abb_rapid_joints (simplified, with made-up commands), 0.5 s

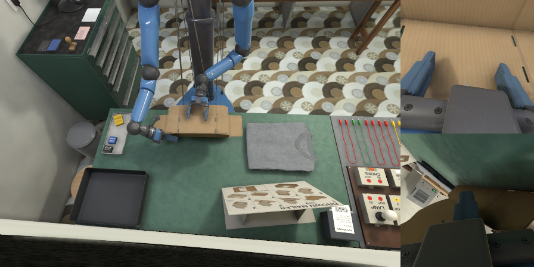R joints 7 32 55 59 -95 28, 608 -92 58, -1 86 -51, -57 -42 -71, 0. L joints -47 -17 106 -54 -48 64, 446 12 20, 89 -9 -44, -10 -99 0, 94. Torso joints 653. Base. Camera 1070 141 1088, -44 -9 -90, -8 100 -6
T_ROB_R: MoveAbsJ [7.3,31.6,54.8,58.9,-95.0,28.0], v10, fine, tool0;
T_ROB_R: g_MoveTo 0.0;
T_ROB_L: MoveAbsJ [-47.5,-16.6,105.9,-53.9,-47.5,64.3], v10, fine, tool0;
T_ROB_L: g_MoveTo 94.0;
Set_torso [653.3];
Set_base [0.0,0.0,0.0];

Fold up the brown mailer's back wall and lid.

T_ROB_R: MoveAbsJ [9.1,34.0,50.3,57.3,-92.2,18.6], v80, fine, tool0;
T_ROB_L: MoveAbsJ [-46.6,-16.3,104.6,-51.6,-47.6,63.0], v20, fine, tool0;
Set_torso [652.3];
